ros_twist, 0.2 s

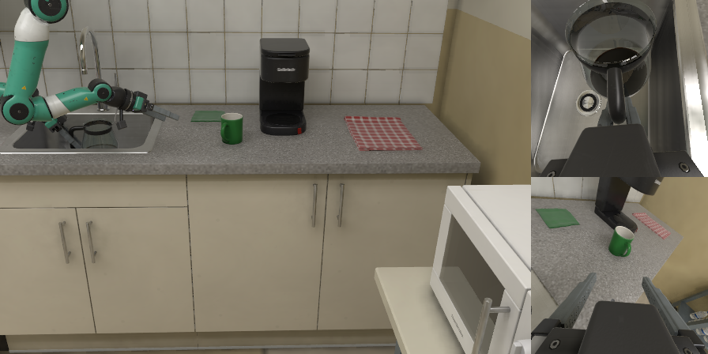R 304 -311 1048, 81 -30 -50, -16 -94 30, 80. L 178 57 890, 48 -31 -82, -63 -78 -7, 17. Base. Camera -788 -1617 1644, 70 57 -44, 64 -77 1

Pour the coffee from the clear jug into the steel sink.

right_twist: {linear: {x: 0.000, y: 0.000, z: 0.000}, angular: {x: 0.00, y: 0.00, z: 0.00}}
right_gripper: {position: 0.080}
left_twist: {linear: {x: 0.152, y: 0.096, z: -0.027}, angular: {x: 0.55, y: -0.42, z: -0.18}}
left_gripper: {position: 0.000}
cmd_vel: {linear: {x: 0.000, y: 0.000}, angular: {z: 0.00}}
